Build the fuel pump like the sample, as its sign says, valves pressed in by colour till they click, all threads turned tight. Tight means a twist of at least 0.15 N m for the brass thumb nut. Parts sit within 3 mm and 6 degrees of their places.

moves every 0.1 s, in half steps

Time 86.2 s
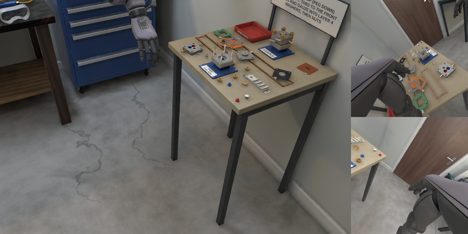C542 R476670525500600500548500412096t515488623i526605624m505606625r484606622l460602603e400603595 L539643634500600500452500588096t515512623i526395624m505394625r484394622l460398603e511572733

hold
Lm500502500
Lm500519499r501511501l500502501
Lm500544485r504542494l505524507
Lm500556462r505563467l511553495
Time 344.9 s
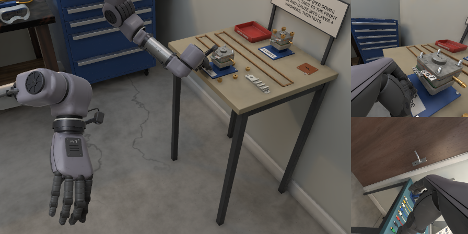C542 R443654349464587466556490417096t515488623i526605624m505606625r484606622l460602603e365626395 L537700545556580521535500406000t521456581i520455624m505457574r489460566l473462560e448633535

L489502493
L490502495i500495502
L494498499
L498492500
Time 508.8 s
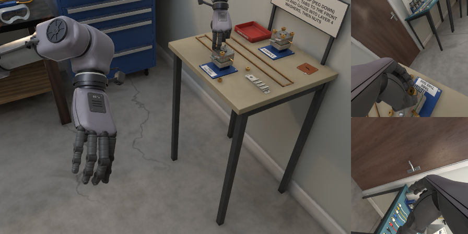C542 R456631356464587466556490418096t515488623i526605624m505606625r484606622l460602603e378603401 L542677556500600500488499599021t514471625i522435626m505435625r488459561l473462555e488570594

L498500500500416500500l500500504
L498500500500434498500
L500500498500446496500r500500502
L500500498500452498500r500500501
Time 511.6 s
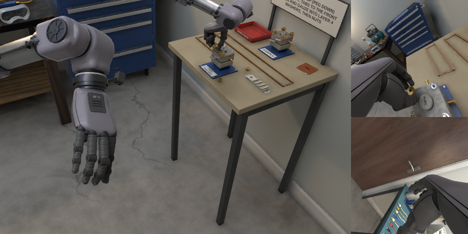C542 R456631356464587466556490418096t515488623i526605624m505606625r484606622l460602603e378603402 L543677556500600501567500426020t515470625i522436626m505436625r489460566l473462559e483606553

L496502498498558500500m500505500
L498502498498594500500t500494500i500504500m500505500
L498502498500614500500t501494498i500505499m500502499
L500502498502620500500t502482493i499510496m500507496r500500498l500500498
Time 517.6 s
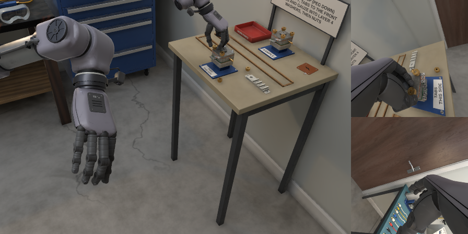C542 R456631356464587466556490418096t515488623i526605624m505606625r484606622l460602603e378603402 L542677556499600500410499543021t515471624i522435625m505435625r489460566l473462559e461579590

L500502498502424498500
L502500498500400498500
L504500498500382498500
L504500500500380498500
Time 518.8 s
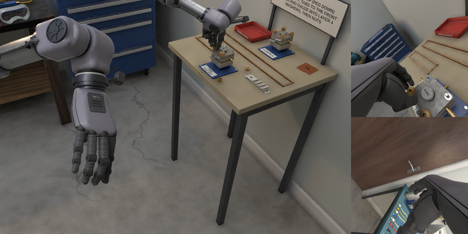C542 R456631356464587465556490418096t515488623i526605624m505606625r484606622l460602603e378603402 L543678556502600500541499409021t515471624i522435625m505435625r489460566l473462559e476607553

L500500502500426504500
L502500502498470504500
L498502500498494502500
hold
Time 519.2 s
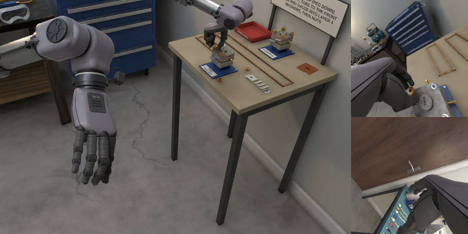C542 R456631356464587466556490418096t515488623i526605624m505606625r484606622l460602603e378603402 L543678556500600500569500428021t515471624i522435625m505435625r489460566l473462559e484606553

hold
L498500498500508500500i500501500m500501500
L498500498500522500500t500496500i500504500m500504500
L498502496498558500500i500504500
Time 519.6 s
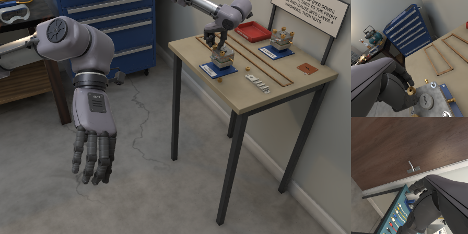C542 R456631356464587466556490418096t515488623i526605624m505606625r484606622l460602603e378603402 L542678556500600500566500425020t515471624i522436625m505436625r489460566l473462559e482607553

L498502498500594500500t500496500i500505500m500504500
L498502498500616500500t500496500i500500499m500499500
L500500498500620500500t500496499i500503499m500502499
L500500498500622498500t501484495i499509497m500507497r500500498l500500498
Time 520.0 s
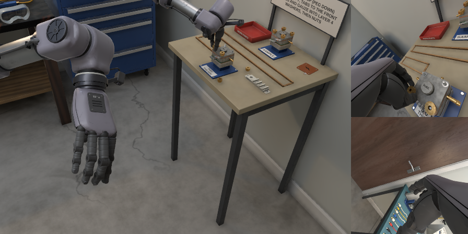C542 R456631356464587466556490418096t515488623i526605624m505606625r484606622l460602603e378603402 L542678555499600500493500400015t516467624i522437625m505438625r489460566l473462559e466607556

L498500500500618498500t502475489i499515495m500513494r500500497
L498500500500618498500t502472487i499516494m500514493l500500497
L500498500500618498500i499516494r500500497
L500498500498620498500m500513494r500500497l500500498
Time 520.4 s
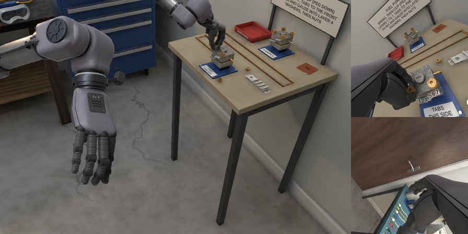C542 R456631356464587466556490418096t515488623i526605624m505606625r484606622l460602603e378603401 L542678555500600501420500440010t516465623i522440625m505440624r489460563l473462556e453597571

L500498500498618500500l500500498
L500498500498608500500t503473488r500500497l500500498
L500498498498594500500
L500498498498584500500r500499497l500499498
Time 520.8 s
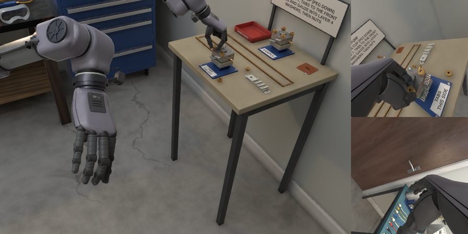C542 R456631356464587466556490418096t515488623i526605624m505606625r484606622l460602603e378603401 L542678556500600501400500505010t515465623i522440625m505440624r489460559l473462554e457584586

L500498498498568500500
L500498500498554500500
L502498500498550500500t504473488r500499499l500499498
L502498498500550500500
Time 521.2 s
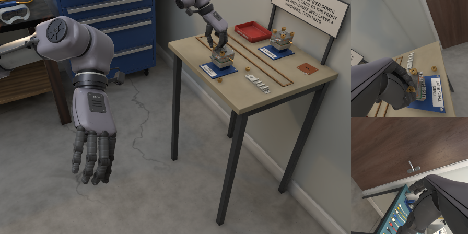C542 R456631356464587466556490418096t515488623i526605624m505606625r484606622l460602603e378603402 L541678556500600500416500555010t515465624i522440625m505440624r488459557l473461552e464577592

L500500498500550500500t503475490i499513496m500512495r500499499
L500500498500550500500t503473488i499515495m500513494r500499499l500499499
L500500498500550502500r500499499
L500500498500548502500
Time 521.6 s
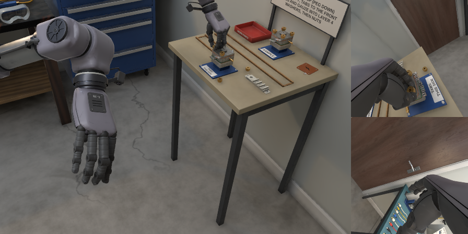C542 R456631356464587466556490418096t515488623i526605624m505606625r484606622l460602603e378603402 L542678556501600500440500580010t515465624i522441625m505441624r488457556l472460551e477570596

L500498498500548502500
L500500498500566502500
L500500498500596502500
L500498498500612502500
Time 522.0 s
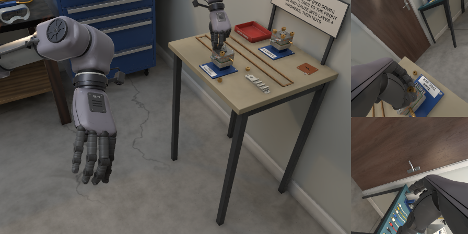C542 R456631357464587466556490418096t515488623i526605624m505606625r484606622l460602603e378603402 L542678556501600500486500599010t515466624i522441625m505441624r488457556l472460550e487571594

L500500498500618502500
L500500498500620502500
L500500498502618502500
L500500498502620502500
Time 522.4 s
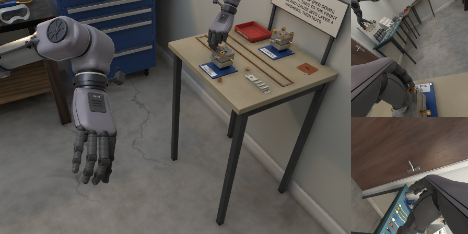C542 R456631357464587465556490418096t515488623i526605624m505606625r484606622l460602603e378604402 L542678556501600499565500576010t515466624i522441625m505441624r488457556l472460550e494585581

L500500498502622502500
L500500498504622502500
L500500498504620502500
L500498496504588502500
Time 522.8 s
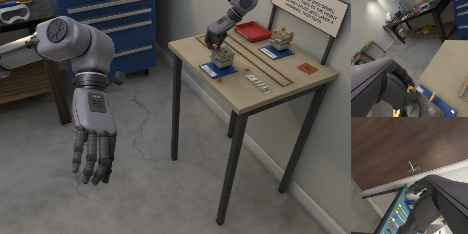C542 R456631356464587465556490418096t515488623i526605624m505606625r484606622l460602603e378604402 L542678556501600499600499498010t516466624i522441625m505441624r488457556l472460550e495598564

L498498496504540502500
hold
hold
Li499514494m500510495
L498498500t501486496i499507498m500505498
